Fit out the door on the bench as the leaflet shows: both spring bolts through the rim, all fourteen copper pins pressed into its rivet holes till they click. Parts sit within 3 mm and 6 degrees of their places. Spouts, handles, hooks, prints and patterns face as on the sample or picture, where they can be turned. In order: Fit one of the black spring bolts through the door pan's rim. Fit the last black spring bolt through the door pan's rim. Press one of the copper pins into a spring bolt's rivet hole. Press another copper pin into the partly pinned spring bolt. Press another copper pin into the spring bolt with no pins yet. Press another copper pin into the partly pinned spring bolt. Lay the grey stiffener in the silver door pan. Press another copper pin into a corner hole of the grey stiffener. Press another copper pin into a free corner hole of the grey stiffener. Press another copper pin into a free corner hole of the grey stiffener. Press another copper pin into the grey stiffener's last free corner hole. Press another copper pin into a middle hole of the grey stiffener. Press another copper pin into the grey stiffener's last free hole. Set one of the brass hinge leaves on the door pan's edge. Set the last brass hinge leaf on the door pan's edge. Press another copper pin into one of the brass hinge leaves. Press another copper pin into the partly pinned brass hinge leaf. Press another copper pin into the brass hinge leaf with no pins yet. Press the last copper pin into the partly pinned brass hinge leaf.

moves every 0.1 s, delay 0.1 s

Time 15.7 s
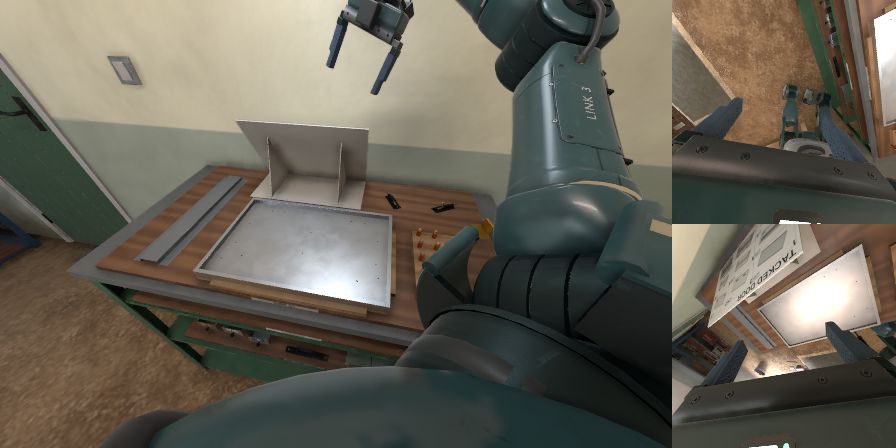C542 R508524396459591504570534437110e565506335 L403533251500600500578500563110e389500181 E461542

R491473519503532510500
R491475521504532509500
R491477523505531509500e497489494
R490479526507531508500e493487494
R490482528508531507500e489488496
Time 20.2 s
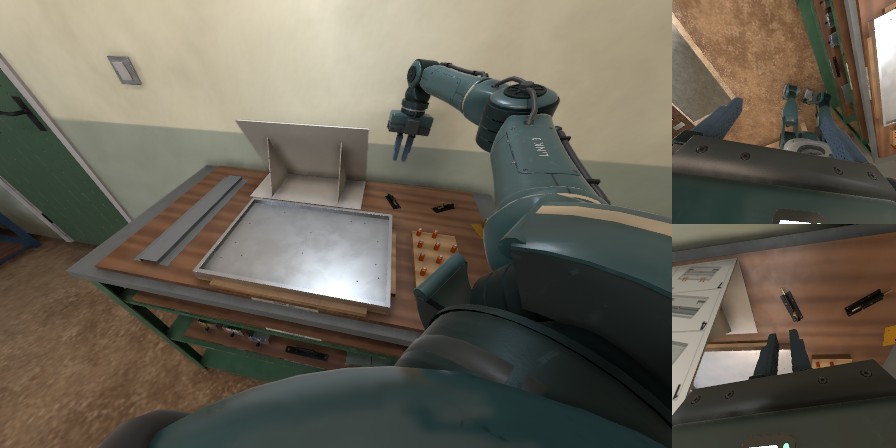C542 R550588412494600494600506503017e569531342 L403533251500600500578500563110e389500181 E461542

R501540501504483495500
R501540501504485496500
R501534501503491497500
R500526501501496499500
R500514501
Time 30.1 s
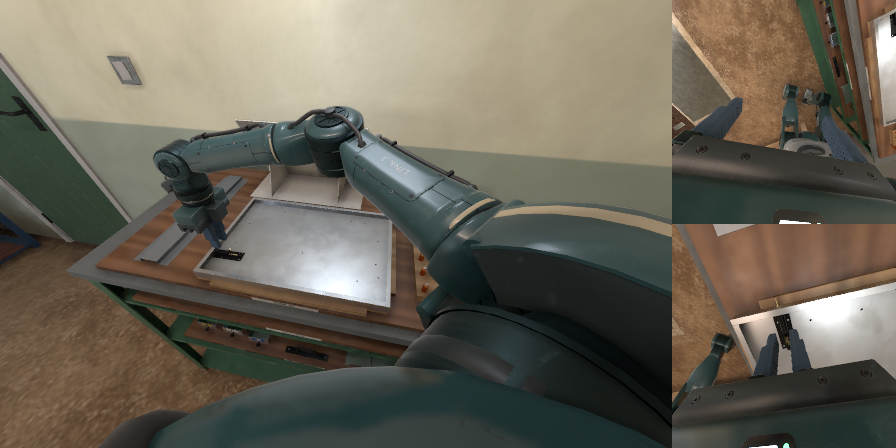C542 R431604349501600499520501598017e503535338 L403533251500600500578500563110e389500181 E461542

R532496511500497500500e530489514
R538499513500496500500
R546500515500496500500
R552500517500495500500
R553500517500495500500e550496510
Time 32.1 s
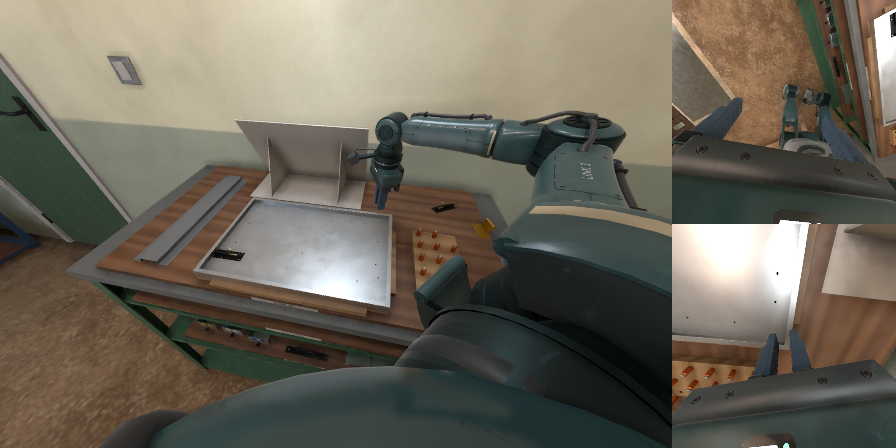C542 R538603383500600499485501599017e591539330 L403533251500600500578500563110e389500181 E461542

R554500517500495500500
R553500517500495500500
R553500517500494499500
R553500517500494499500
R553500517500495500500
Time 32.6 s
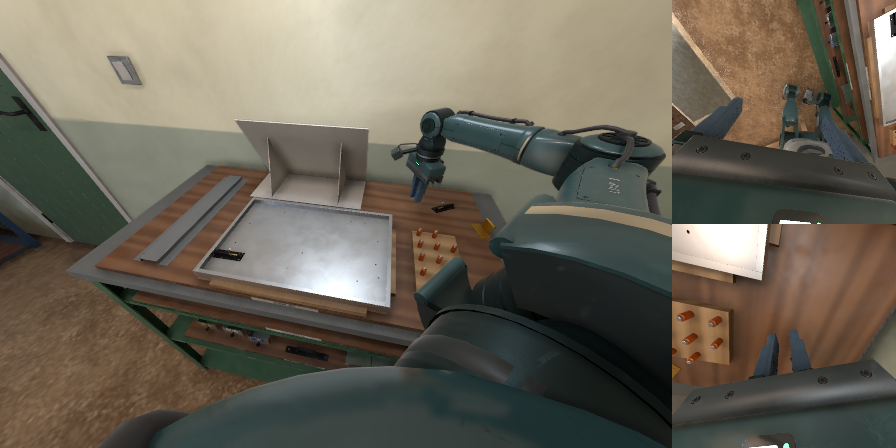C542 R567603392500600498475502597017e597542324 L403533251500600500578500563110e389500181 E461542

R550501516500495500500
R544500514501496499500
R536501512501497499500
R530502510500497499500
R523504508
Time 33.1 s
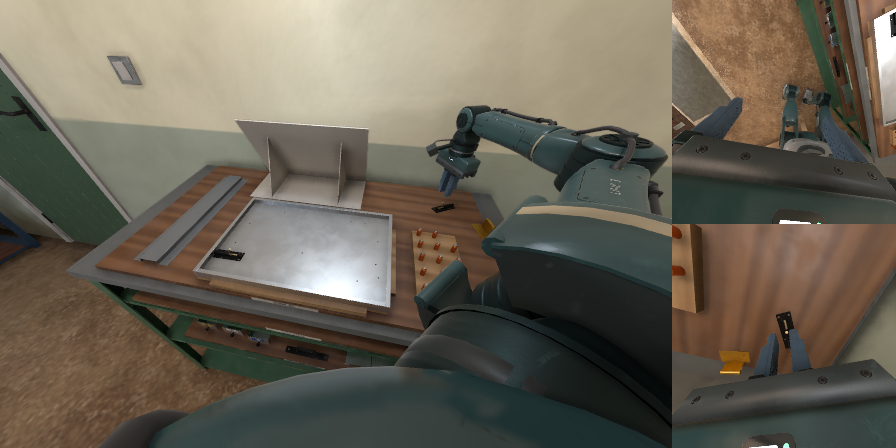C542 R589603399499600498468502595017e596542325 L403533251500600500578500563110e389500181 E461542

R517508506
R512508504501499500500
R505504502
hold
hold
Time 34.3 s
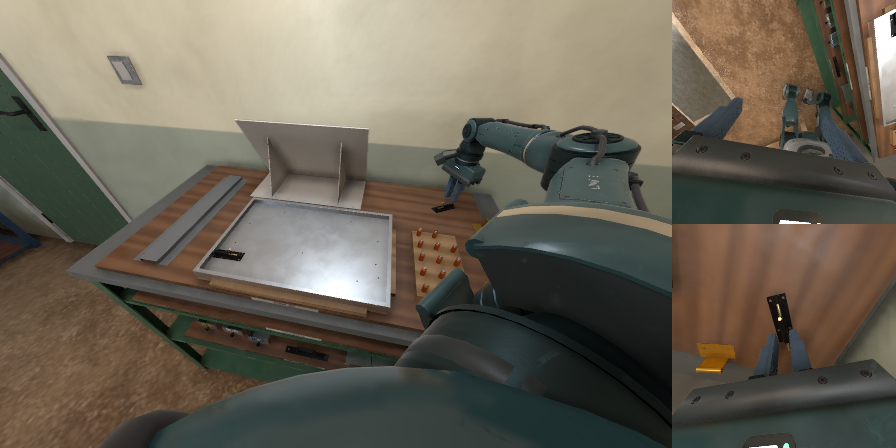C542 R595614401499600499467501594017e593543329 L403533251500600500578500563110e389500181 E461542

R500515500
R501507500
R500502500
hold
hold
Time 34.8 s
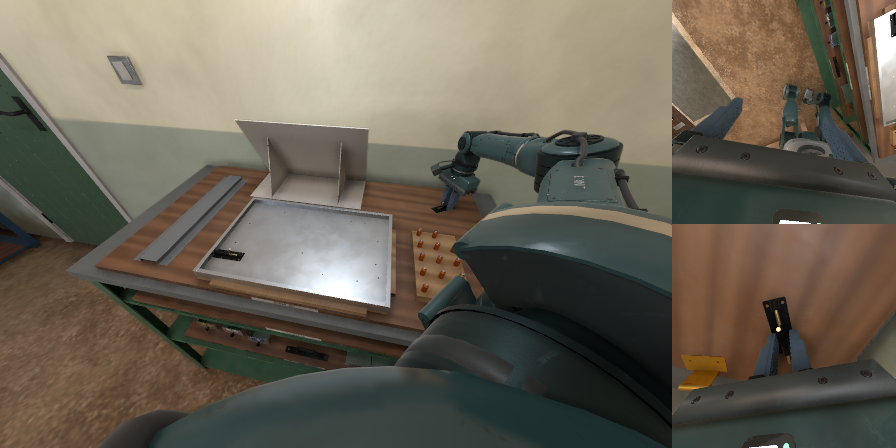C542 R595619401499600499467501594017e592544329 L403533251500600500578500563110e389500181 E461542

hold
R500500500500500499483
hold
hold
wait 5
R500497500
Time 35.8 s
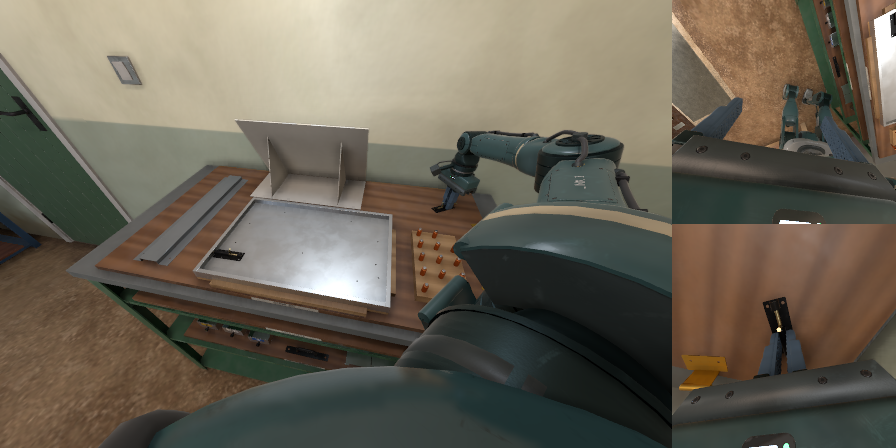C542 R595619401500600499467501594009e592544329 L403533251500600500578500563110e389500181 E461542

R500491500
R500481500500500501500
R500470500
R500468500
R500475500
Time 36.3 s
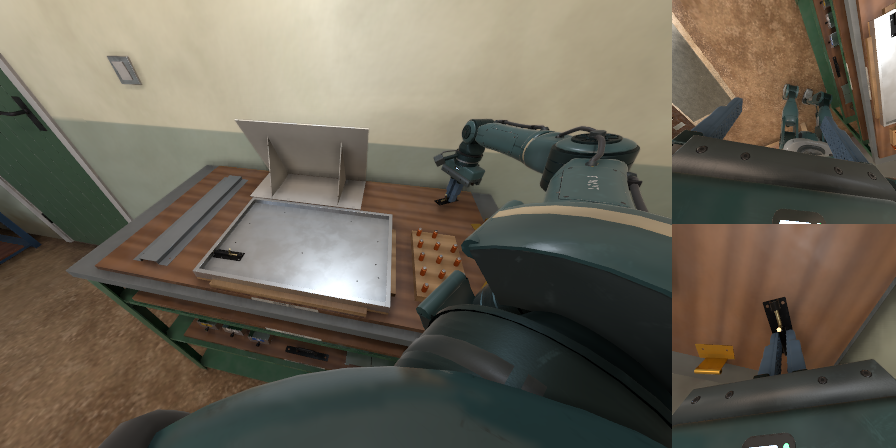C542 R595608401499600499467501594009e594542328 L403533251500600500578500563110e389500181 E461542

R500485500
hold
R500498500
hold
hold
hold
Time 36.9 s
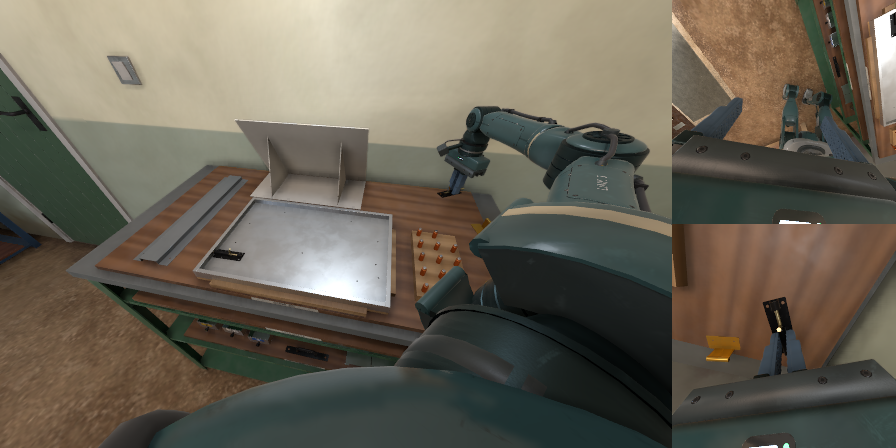C542 R595604401500600499467501594009e594542327 L403533251500600500578500563110e389500181 E461542

B500501499
B502503497
B504506495
B507510492
B509513489
B511516485
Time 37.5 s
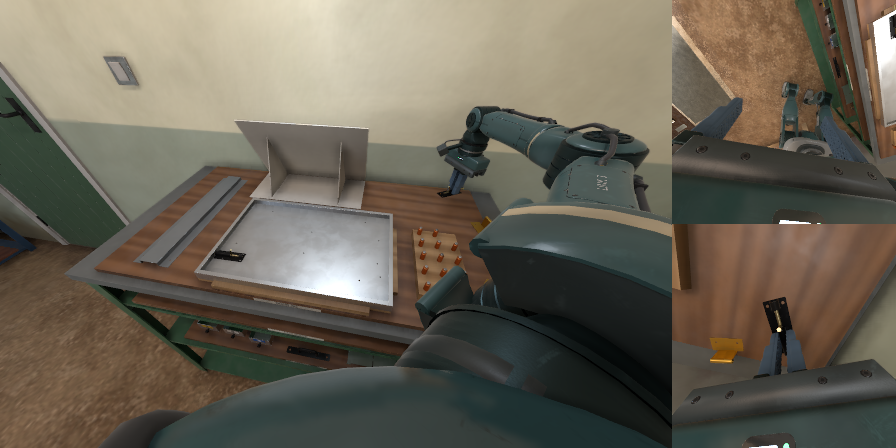C542 R595604401499600499467501594009e595542328 L403533251500600500578500563110e390500180 E461542

B513519483
B515523480
B517525478
B518527476
B520529474
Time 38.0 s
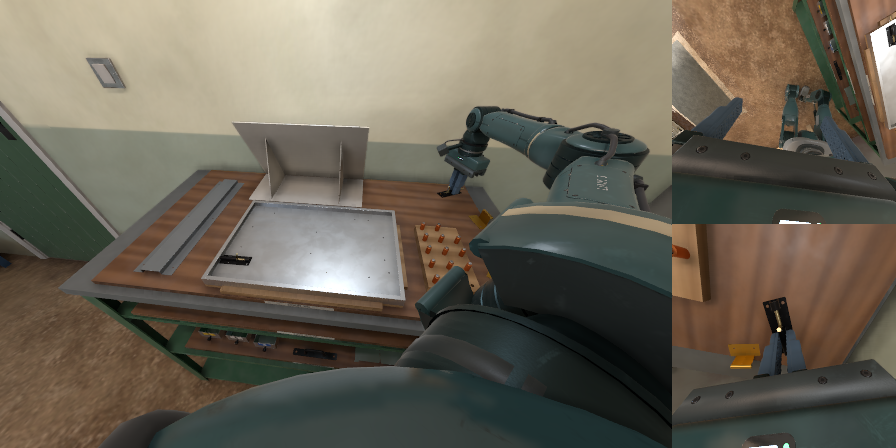C542 R595604401499600499467501594009e594542327 L403533251500600500578500563110e389500181 E461542

B522532472
B523534470
B524535469
B525536468
B527537467
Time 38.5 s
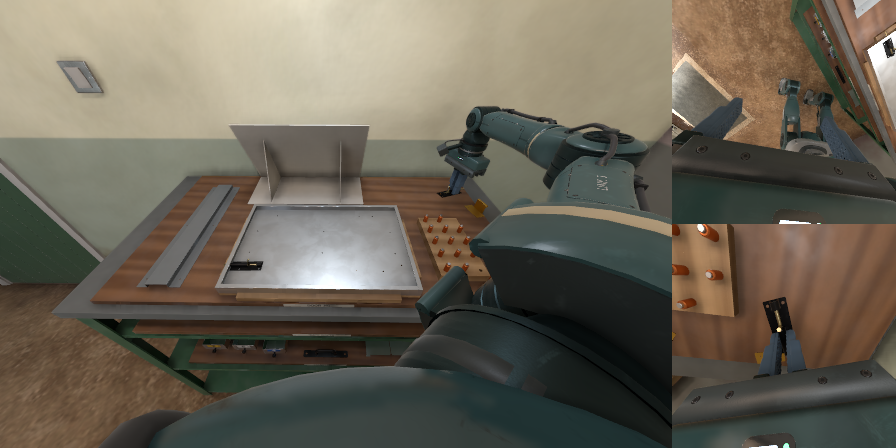C542 R595604401499600499467501594009e594542327 L403533251500600500578500563110e389500181 E461542

B527538466
B527539465
B527539465
B527539465
B527539466
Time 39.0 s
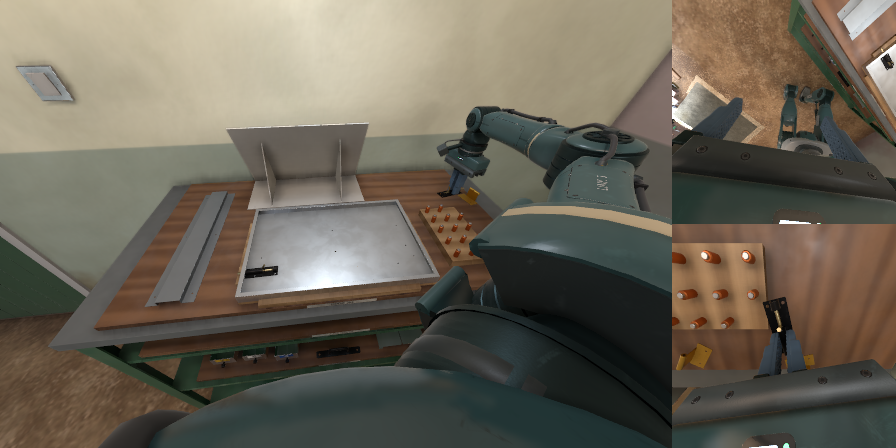C542 R595604401499600499467501594009e594542327 L403533251500600500578500563110e389500181 E461542

B527538466
B526537467
B525536468
B524535469
B523533470
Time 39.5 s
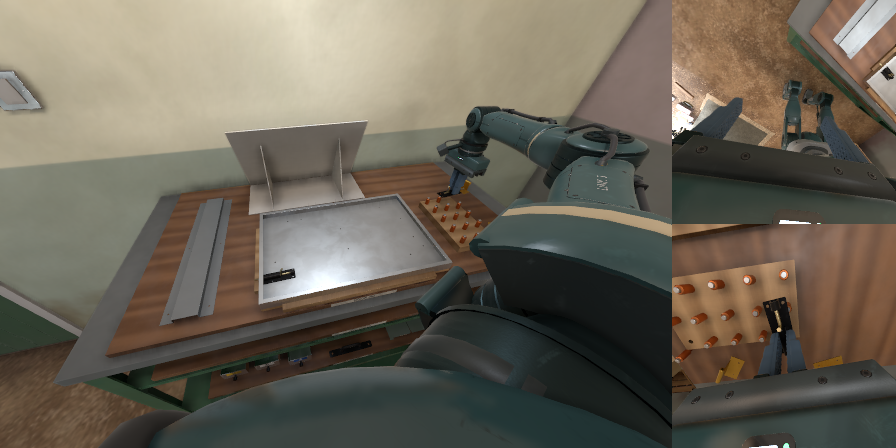C542 R595604401499600499467501594009e594542327 L403533251500600500578500563110e389500181 E461542

B522531472
B520529474
B518527476
B516524479
B515521481
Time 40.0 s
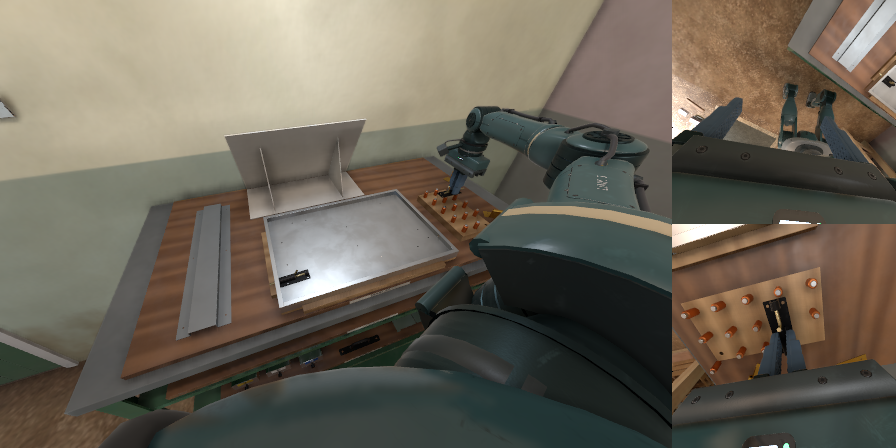C542 R595604401500600499467501594009e594542327 L403533251500600500578500563110e389500181 E461542

B513518484
B511516486
B508513489
B506509492
B503506495
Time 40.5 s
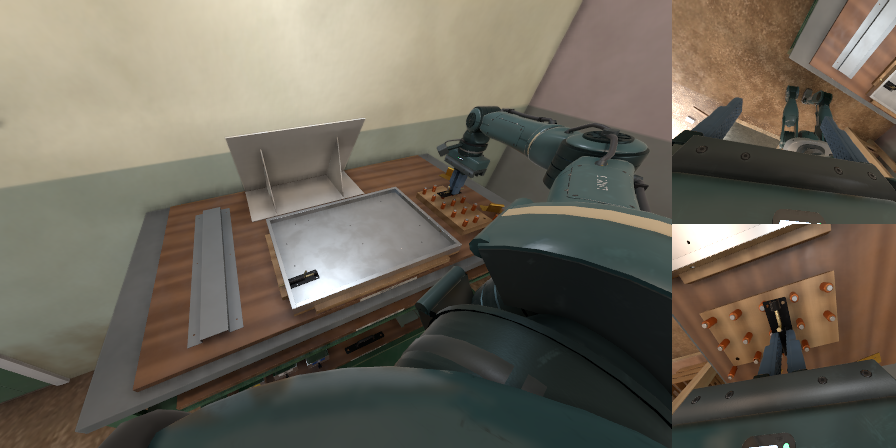C542 R595604401500600499467501594009e595542327 L403533251500600500578500563110e389500181 E461542

hold
hold
hold
hold
hold
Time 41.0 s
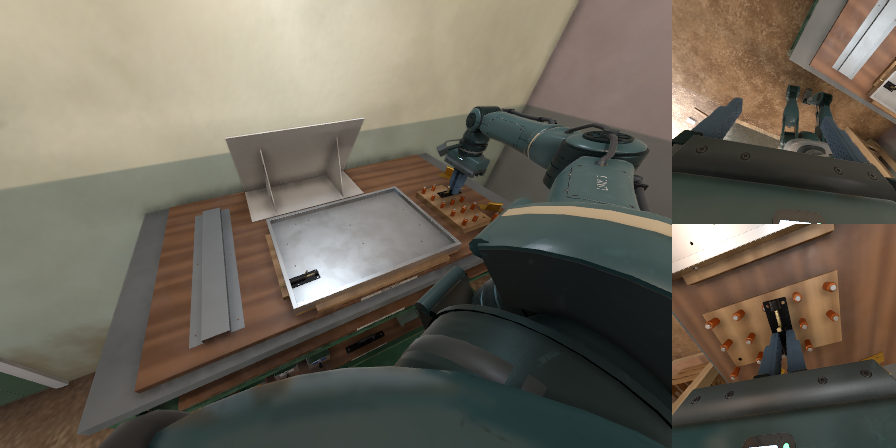C542 R595604401499600499467501594009e594542327 L403533251500600500578500563110e389500181 E461542

hold
R492500491
R483500481500499500500
R473499470
R466499462500498500500
R462500458
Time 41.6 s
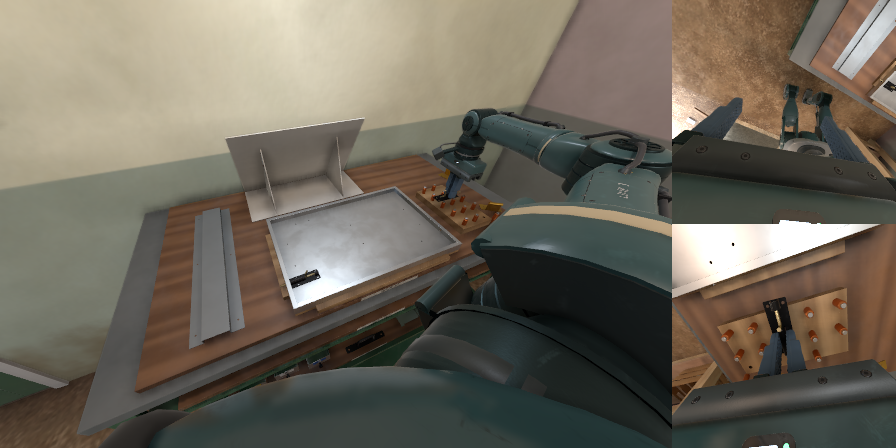C542 R586604392500600499466501594009e603543318 L403533251500600500578500563110e389500181 E461542

R461500457499498501500
R461500457499497501500
R463501459e508504486
R470501467499498501500e505505491
R479500477
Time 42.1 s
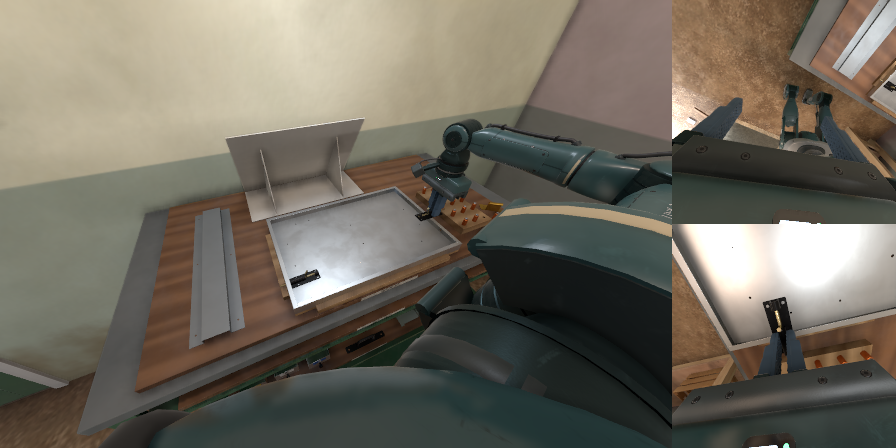C542 R566604370500600499462501592009e609545308 L403533251500600500578500563110e389500181 E461542

R489500488
R497500496499500500500
hold
hold
hold
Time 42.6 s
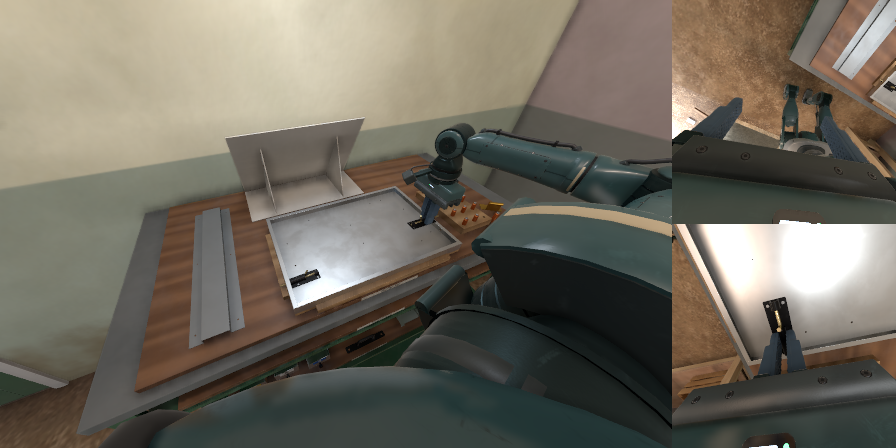C542 R562604365500600498461501592009e609545308 L403532251500600500578500563110e389500181 E461542

R502509496
R504518493500500499500
R504522493
R502521496
R503519499
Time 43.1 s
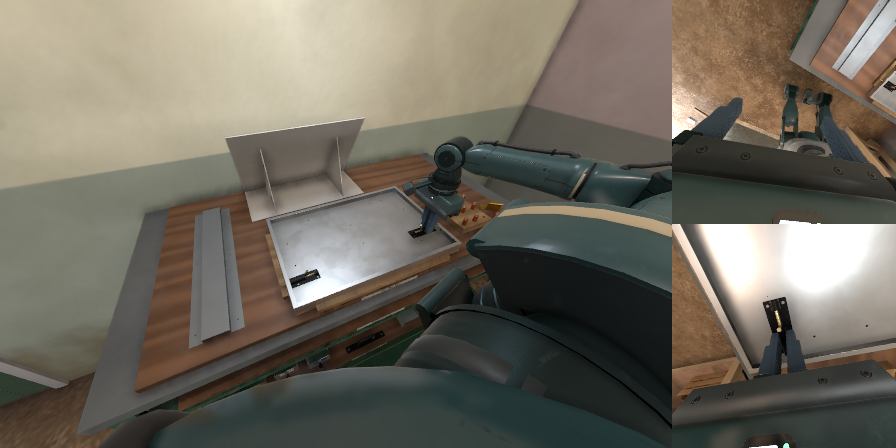C542 R564612363501600498461502592009e610545307 L403532251500600500578500563110e389500181 E461542

R505515502
R507508503
R509503504
R510500504
R510500504
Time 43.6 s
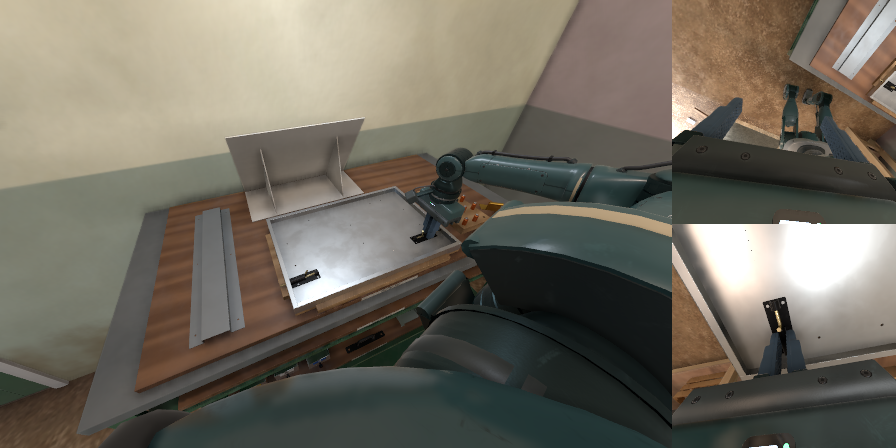C542 R568616364500600498461502592009e610545306 L403532251500600500578500563110e389500181 E461542

R509501504
R507501503
R504501502
hold
hold
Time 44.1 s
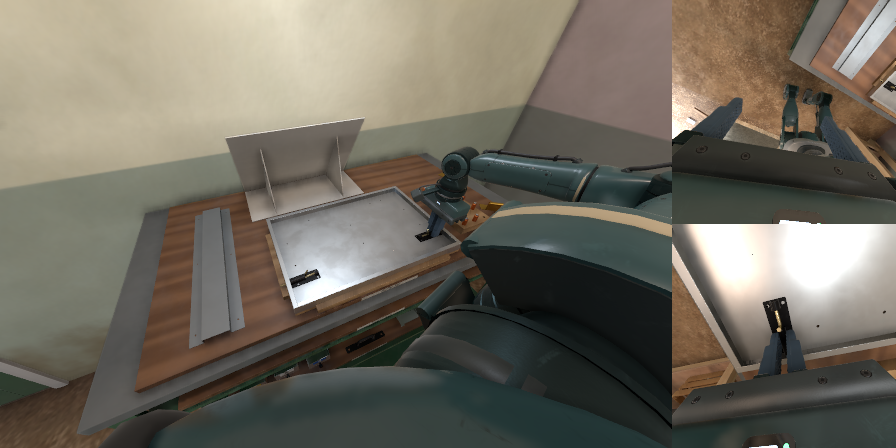C542 R570616366500600498461502592009e610544306 L403532251500600500578500563110e389500181 E461542

hold
hold
R500502500500500500512
hold
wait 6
R500496499e500503499
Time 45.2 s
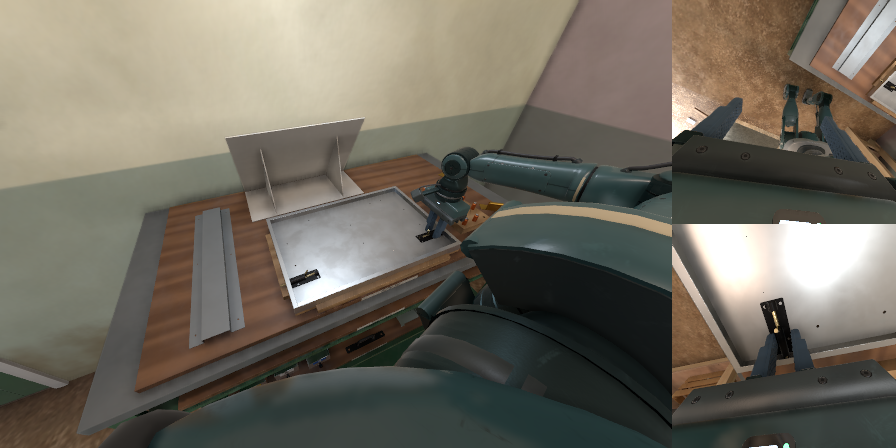C542 R570616366500600498461502592021e610544306 L403532251500600500578500563110e389500181 E461542

R500488499e501505497
R501478500500500500500
R503470501
R509471503
R519481505
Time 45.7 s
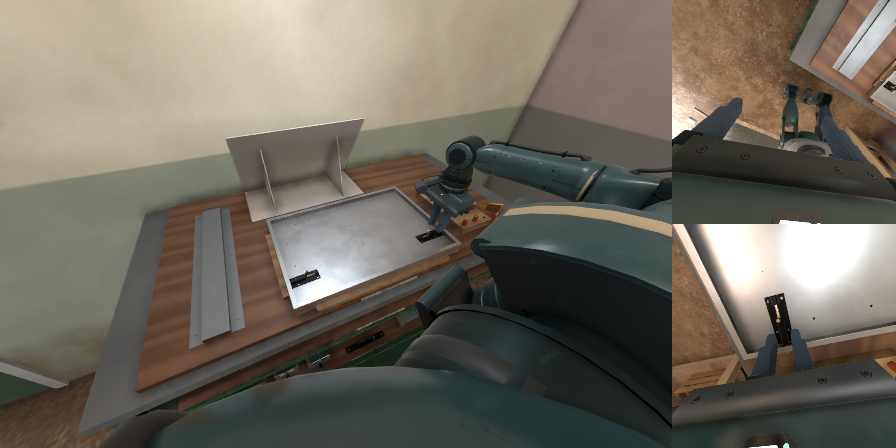C542 R571606366500600498461502592021e611546304 L403533251500600500578500563110e389500181 E461542

R529491507
R535497509
R541499511
R549500513e501504497
R553500515
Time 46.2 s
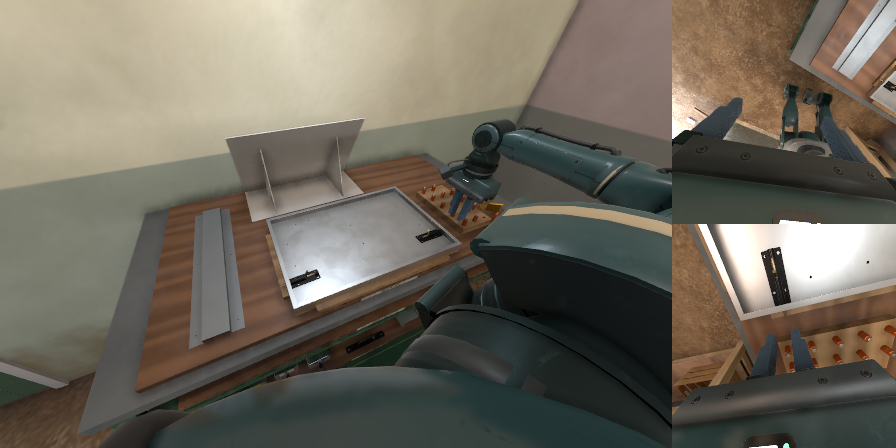C542 R589603371500600498461502592021e613546301 L403533251500600500578500563110e389500181 E461542

R554501515
R547501513
R536500510
R527500508
R522501507
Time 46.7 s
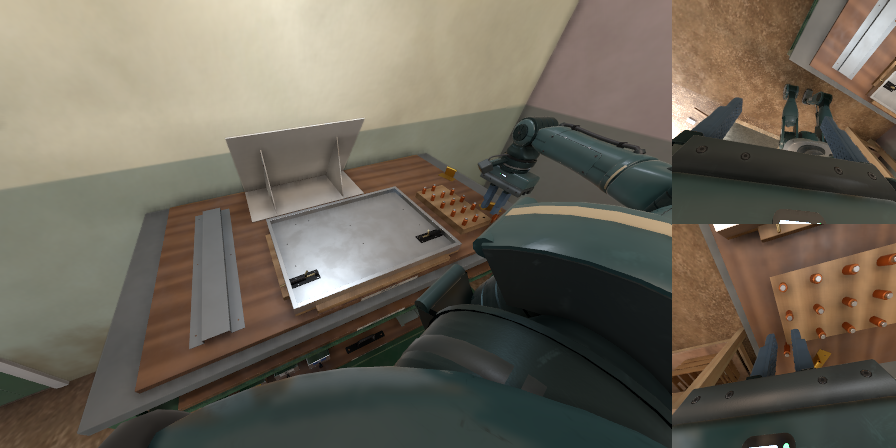C542 R613603377499600498461501592021e611546304 L403533251500600500578500563110e389501181 E461542

R519503506
R516505505
R511505503
hold
hold
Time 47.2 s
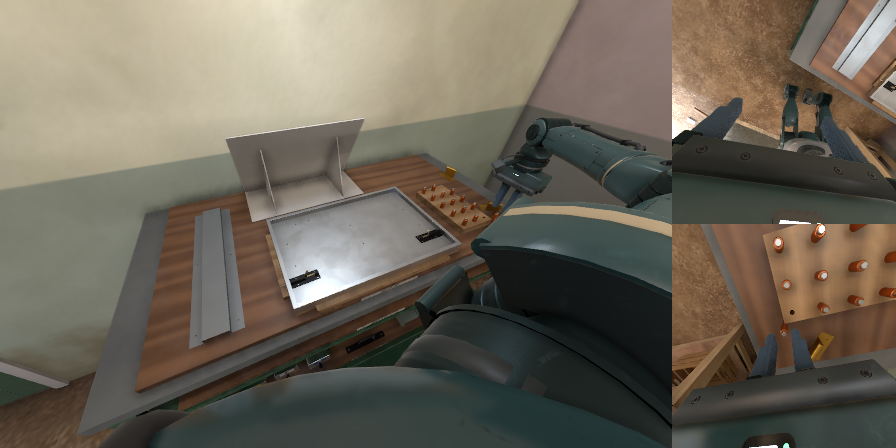C542 R621605379500600498461501592021e610545306 L403533251500600500578500563110e389500181 E461542

hold
hold
hold
R500509501
R499517501
R499520501
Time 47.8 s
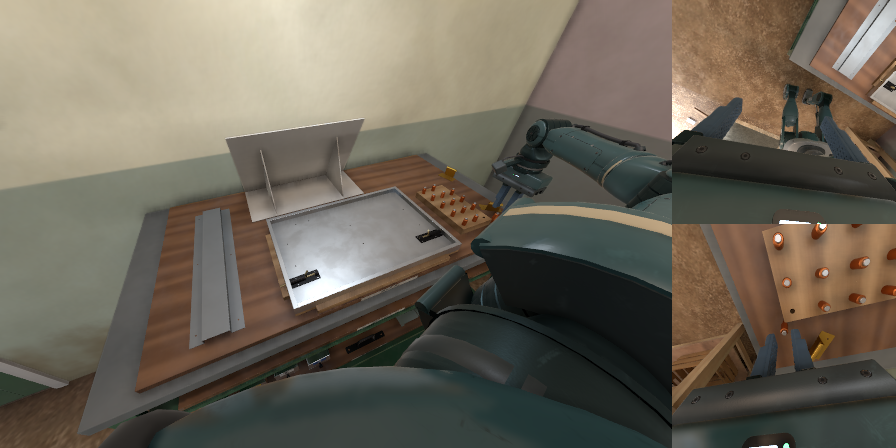C542 R621608380500600498461501592021e610545307 L403533251500600500578500563110e389500181 E461542

R500518501500499500500
R500511501
hold
hold
R500500499
